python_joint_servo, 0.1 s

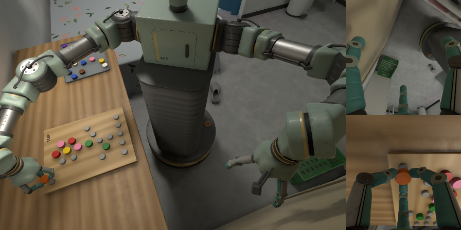R joints 91 36 -102 46 -112 99 -24, 634 -395 852, 0 0 -100, -100 -6 0, 25, tips 0 -21 146, 18 10 146, -17 10 146. L joints 117 52 -103 93 -114 121 -91, 496 330 1042, 0 0 -100, 0 -100 0, 142, tips 0 82 147, 71 -41 147, -71 -41 147. Torso joints 300. Base. Camera 683 151 1574, -50 -15 -85, -23 97 -4
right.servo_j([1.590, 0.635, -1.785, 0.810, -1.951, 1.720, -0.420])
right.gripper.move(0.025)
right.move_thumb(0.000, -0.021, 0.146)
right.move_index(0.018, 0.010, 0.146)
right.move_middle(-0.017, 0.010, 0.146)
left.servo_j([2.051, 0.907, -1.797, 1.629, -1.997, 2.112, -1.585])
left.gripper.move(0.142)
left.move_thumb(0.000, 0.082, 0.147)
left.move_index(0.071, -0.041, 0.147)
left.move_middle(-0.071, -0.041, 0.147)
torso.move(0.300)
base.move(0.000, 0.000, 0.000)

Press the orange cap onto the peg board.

right.servo_j([1.554, 0.617, -1.776, 0.758, -1.942, 1.690, -0.438])
right.gripper.move(0.011)
right.move_thumb(0.000, -0.011, 0.142)
right.move_index(0.007, 0.004, 0.141)
right.move_middle(-0.004, 0.003, 0.139)
